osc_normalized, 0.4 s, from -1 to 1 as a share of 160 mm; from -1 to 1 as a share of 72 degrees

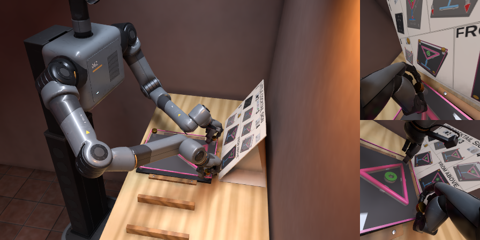R 558 -6 37, 0 0 -100, 48 88 0, 10, tips 17 28 108, 26 67 109, 6 44 74, -13 40 66. L 514 212 37, -1 -1 -100, -23 -97 1, 11, tips 17 -27 107, 26 -66 109, 6 -44 75, -13 -40 67. Base. Camera 798 -937 1006, -29 75 -59, 93 37 1

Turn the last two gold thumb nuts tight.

[-0.007, 0.001, 0.000, -0.006, 0.001, -0.314, 1.00, 0.010, 0.068, -0.036, -0.006, -0.088, -0.037, 0.000, 0.000, -0.020, 0.001, 0.000, -0.020, 0.006, 0.007, -0.001, 0.002, 0.001, -0.315, 1.00, 0.007, -0.039, -0.019, -0.006, 0.073, -0.024, 0.000, 0.001, -0.021, 0.001, 0.000, -0.020, -0.001, 0.000, 0.001]
